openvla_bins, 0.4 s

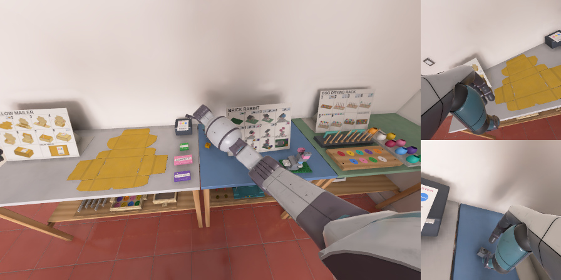R -15 -56 1017, 0 73 68, 39 -63 67, 15, tips 21 34 153, 23 83 155, 8 54 93. L -613 68 389, 0 72 69, 32 66 -68, 36, tips 21 -30 154, 30 -86 154, 5 -87 154. Base. Camera 711, 0 -73 -69

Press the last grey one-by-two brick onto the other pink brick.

128 129 129 129 129 129 31 128 128 128 128 128 128 128 128 128 128 128 128 128 128 128 76 128 128 128 128 128 128 128 128 128 128 128 128
